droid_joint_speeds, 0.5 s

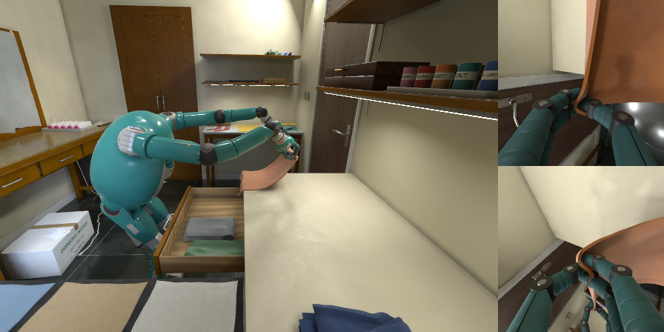R joints 100 37 -37 52 70 -60 -155, 803 -85 994, 60 46 -65, -78 15 -61, 0, tips 0 -1 143, 12 7 147, -12 -3 143. L joints 110 44 -63 57 64 -64 38, 804 146 999, 67 -8 -74, -74 1 -67, 0, tips 0 6 145, 12 -4 147, -12 -3 146. Torso joints 398. Base. Camera 527 -1171 1347, 4 93 -36, 100 -3 1

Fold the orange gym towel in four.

[0.01, -0.04, 0.00, -0.10, 0.00, 0.06, -0.06, 1.00, 0.000, 0.000, 0.000, 0.000, 0.000, 0.000, 0.000, 0.000, 0.000, -0.01, -0.04, 0.00, -0.08, -0.03, 0.06, -0.03, 1.00, 0.000, 0.000, 0.000, 0.000, 0.000, 0.000, 0.000, 0.000, 0.000, 0.000, 0.000, 0.000, 0.000]
